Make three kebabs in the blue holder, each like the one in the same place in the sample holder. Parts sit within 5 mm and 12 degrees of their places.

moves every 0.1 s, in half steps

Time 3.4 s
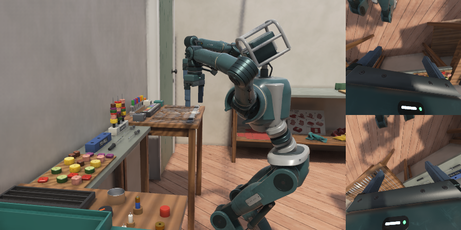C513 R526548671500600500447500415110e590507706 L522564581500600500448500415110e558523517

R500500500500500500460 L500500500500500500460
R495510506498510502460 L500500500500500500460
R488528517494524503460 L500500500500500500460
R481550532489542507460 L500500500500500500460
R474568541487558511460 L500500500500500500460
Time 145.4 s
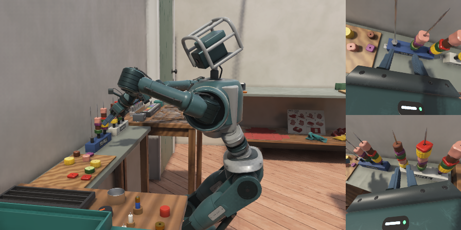C513 R435584693416550480478501597016e549559736 L418594615433573514519499598049e460533535

L498536387e521512398
L498536387e527520396
L498538385e535526393
L498536385e543530398
L498536385e553532397
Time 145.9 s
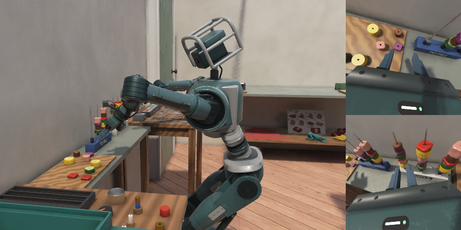C513 R435584693416550480478501597016e549559736 L418603585433573514520499598049e468538507

L500536385e560536404
L500536389e566548408
L499532399e567556419
L500526422
L500516446
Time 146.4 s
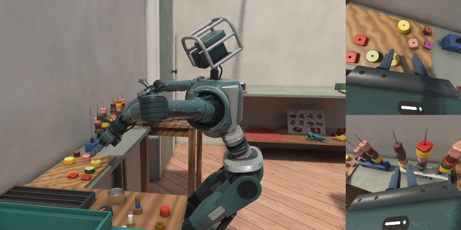C513 R435584693416550480478501597016e549559736 L418612559433573514520499598049e484550485

L500510466e529522475
L498506478e518520486
L499504488e509512493
hold
hold
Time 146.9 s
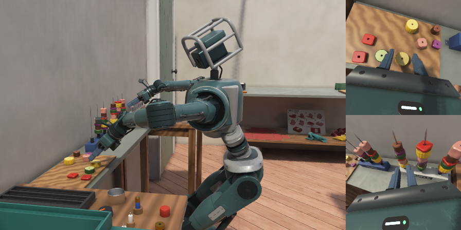C513 R435584693416550480478501597016e549559736 L417613553433573514520499598049e488554481

hold
hold
L500516502
L502532502500498498500
L500536500
L500530500
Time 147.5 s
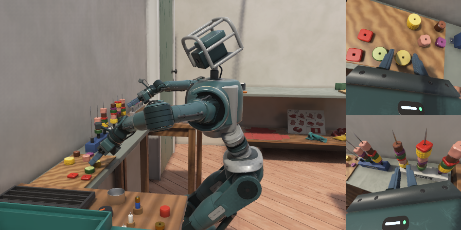C513 R435584693416550480478501597016e549559736 L417619553434574513519499598049e487555482

L500518500
hold
hold
hold
L500500500500500500497
hold
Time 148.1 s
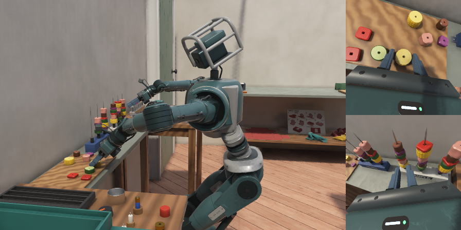C513 R435584693416550480478501597016e549559736 L417621554434574514519499598046e486556482

L500500500500500500497
hold
L500500500500500500497
hold
L500500500500500500497
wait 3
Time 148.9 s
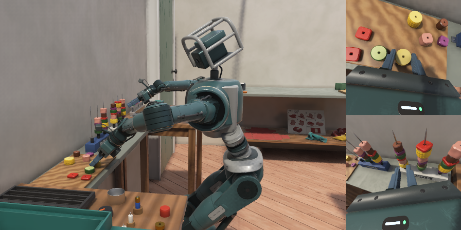C513 R435584693416550480478501597016e549559736 L417621554434574514519499598041e486556482

L500476500
L502452504
L500434520
L500432540e478464522
L497432570
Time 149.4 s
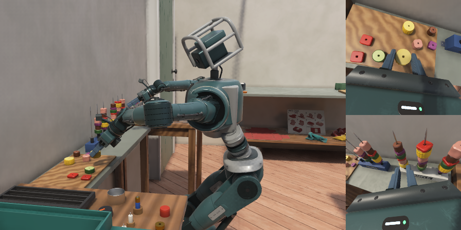C513 R435584693416550480478501597016e549559736 L417609558434574514519499598041e485551484

L496436592
L495438604
L495436606500500502500e439448584
L495438606e449446587
L495438606e456450592
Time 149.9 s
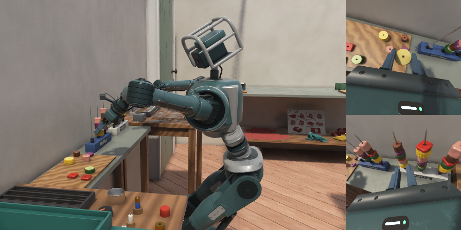C513 R435584693416550480478501597016e549559736 L416592583433573513519499598041e470538504

L497438606e464456593
L497436608e470460595
L497436606e478464596
L495438606e486466597
L496440600e494468596
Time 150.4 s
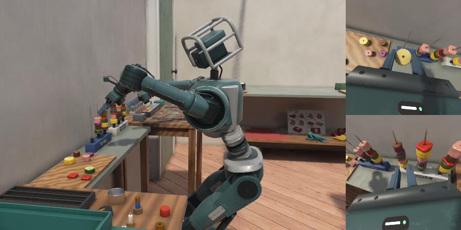C513 R435584693416550480478501597016e549559736 L415576611433573513518499598041e463528530

L498442596
L498454578500502500500
L498466556
L498480534
L500486520
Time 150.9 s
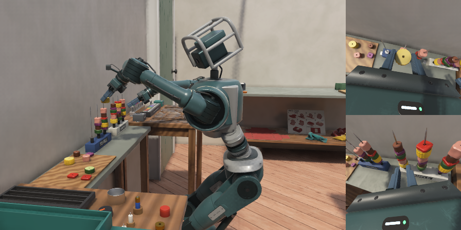C513 R435584693416550480478501597016e549559736 L415566629433573513519500598041e463524547

L499494510
hold
hold
hold
hold
L486502501502500500500
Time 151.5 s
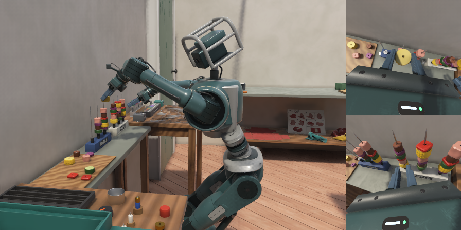C513 R435584693416550480478501597016e549559736 L414565630433573513519500598041e463524549

L469504505
L457504508
L455504509
L463504506
L474504503
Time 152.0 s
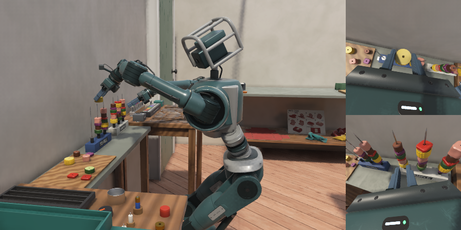C513 R435584693416550480478501597016e549559736 L405566632433573514519499598041e462527552

L486506503
L494510501
L500516500
L500524498
L500536498
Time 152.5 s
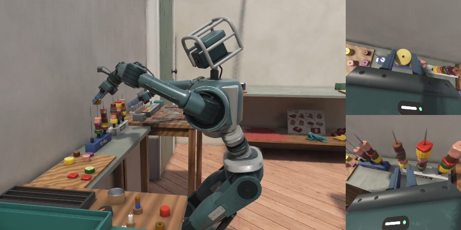C513 R435584693416550480478501597016e549559736 L403569632433573514519499598041e461529552

L500550500
L500560500
L500564500500500502500
L500552500
L502534500
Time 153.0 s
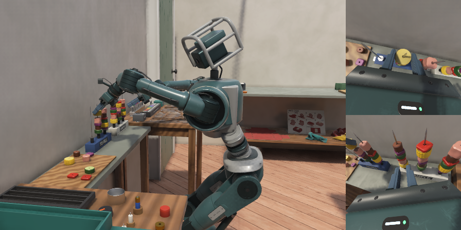C513 R435584693416550480478501597016e549559736 L403584632433573514519499598041e458535552

L502516500
L500506500
hold
hold
L500500500500500500509
